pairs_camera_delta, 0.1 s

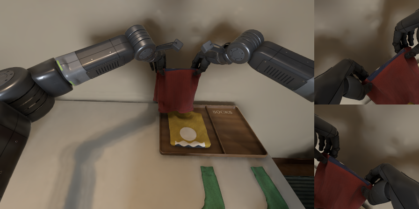R 167 -138 584, -25 56 79, -16 -83 54, 3, tips 18 43 121, 21 63 126, 4 61 125, -12 56 122, -27 56 110. L 24 -141 582, 20 58 79, -18 81 -55, 3, tips 17 -42 122, 20 -60 126, 4 -59 125, -12 -54 122, -28 -55 109. Base. Head 0 36. Camera 1341, 3 -76 -65

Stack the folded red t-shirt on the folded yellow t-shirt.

R: position x=+26 y=-11 z=+17 rotation rx=+2.1 ry=+0.3 rz=+0.7 grip=-3 thumb thumb_x=+0 thumb_y=+15 thumb_z=-6 index index_x=-1 index_y=-16 index_z=-6 middle middle_x=+1 middle_y=-6 middle_z=-3 ring ring_x=+0 ring_y=-1 ring_z=+0 little little_x=+0 little_y=+0 little_z=+0 | L: position x=+26 y=-11 z=+16 rotation rx=+2.1 ry=+0.0 rz=-0.7 grip=-3 thumb thumb_x=+1 thumb_y=-19 thumb_z=-8 index index_x=+0 index_y=+15 index_z=-6 middle middle_x=+0 middle_y=+8 middle_z=-3 ring ring_x=+0 ring_y=+0 ring_z=+0 | base forward=+0 left=+0 turn_left=+0.0
